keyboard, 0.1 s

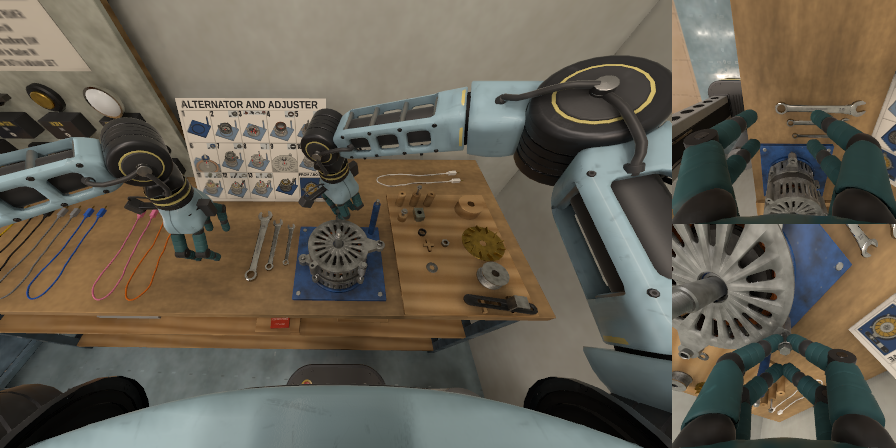R 22 447 365, 18 98 11, -61 2 79, 1, tips 19 -8 130, 19 10 130, -19 4 131, -19 -8 130. L -258 414 253, 0 100 1, 1 -1 100, 55, tips 19 35 132, 19 -36 131, -19 -35 131, -19 35 131. Base. Head 0 54. Camera 578, 0 81 58, 100 0 0

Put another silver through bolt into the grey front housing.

R> x1 thumb 0 -2 1 index 0 3 1 middle 0 3 1 ring 0 -2 1 L> x1
